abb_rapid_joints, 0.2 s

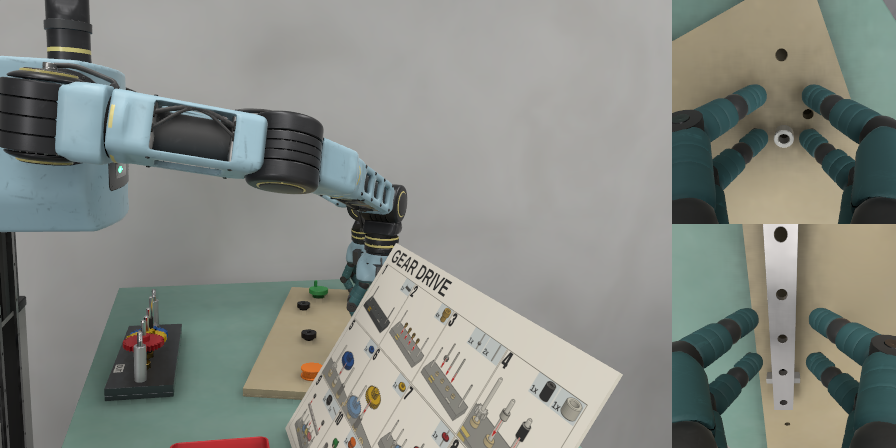R joints 84 6 -107 58 -85 72 68, 551 -31 73, 0 0 -100, -96 29 0, 34, tips 19 -25 132, 19 25 131, -19 25 131, -19 -25 131. L joints 83 24 -118 46 -83 61 -18, 625 284 33, 11 13 -99, 74 -68 0, 23, tips 19 20 131, 19 -20 131, -19 -20 131, -19 20 131. Torso joints 732. Base. Camera 241 -950 424, 24 96 -17, 97 -23 3
T_ROB_R: MoveAbsJ [84.5,6.5,-106.8,57.6,-85.3,72.2,68.1], vmax, fine, tool0;
T_ROB_R: g_MoveTo 33.5;
T_ROB_R: Set_thumb [18.8,-24.9,131.7];
T_ROB_R: Set_index [18.6,24.8,131.4];
T_ROB_R: Set_middle [-18.6,25.0,131.2];
T_ROB_R: Set_ring [-18.6,-24.6,131.3];
T_ROB_L: MoveAbsJ [83.4,24.0,-117.7,46.4,-82.9,60.8,-17.8], vmax, fine, tool0;
T_ROB_L: g_MoveTo 23.2;
T_ROB_L: Set_thumb [18.6,19.7,131.2];
T_ROB_L: Set_index [18.6,-19.6,130.6];
T_ROB_L: Set_middle [-18.6,-20.0,130.8];
T_ROB_L: Set_ring [-18.6,19.9,131.0];
Set_torso [732.0];
Set_base [0.0,0.0,0.0];

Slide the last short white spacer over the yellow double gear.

T_ROB_R: MoveAbsJ [84.4,6.3,-106.8,57.2,-85.2,72.3,67.9], vmax, fine, tool0;
T_ROB_R: Set_index [18.6,24.9,131.3];
T_ROB_R: Set_middle [-18.6,25.0,131.1];
T_ROB_L: MoveAbsJ [82.8,23.4,-117.6,45.2,-82.8,60.5,-18.2], vmax, fine, tool0;
T_ROB_L: Set_index [18.6,-19.7,130.6];
T_ROB_L: Set_middle [-18.6,-20.5,130.8];
T_ROB_L: Set_ring [-18.6,19.8,131.3];
Set_base [0.1,0.0,0.0];
